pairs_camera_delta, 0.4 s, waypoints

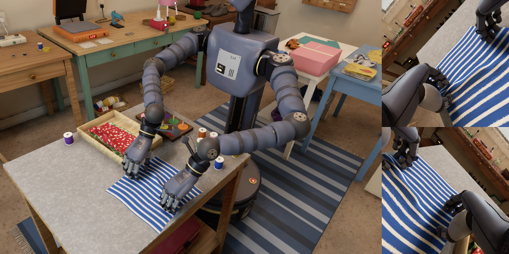R -181 165 990, -8 81 58, -49 48 -73, 40, tips 15 20 124, 21 75 125, 4 76 125, -12 73 121, -27 75 109. L -56 246 897, -9 81 58, 82 -28 51, 23, tips 16 -33 122, 21 -69 124, 4 -72 124, -13 -69 122, -28 -71 109. Base. Camera 1525, 7 -80 -59

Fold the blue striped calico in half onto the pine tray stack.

R: position x=+1 y=+1 z=+4 rotation rx=-0.1 ry=+0.0 rz=+0.2 grip=-9 thumb thumb_x=+0 thumb_y=+8 thumb_z=+0 index index_x=+0 index_y=-6 index_z=+0 middle middle_x=+0 middle_y=-3 middle_z=+0 ring ring_x=+0 ring_y=-3 ring_z=+0 little little_x=+0 little_y=-3 little_z=+0 | L: position x=+5 y=+2 z=+5 rotation rx=+0.3 ry=+0.2 rz=-0.4 grip=+12 thumb thumb_x=-1 thumb_y=+10 thumb_z=+2 index index_x=+0 index_y=-2 index_z=+1 middle middle_x=+0 middle_y=+1 middle_z=+1 ring ring_x=+0 ring_y=-3 ring_z=+0 little little_x=+0 little_y=-2 little_z=+0 | base forward=+0 left=+0 turn_left=+0.0
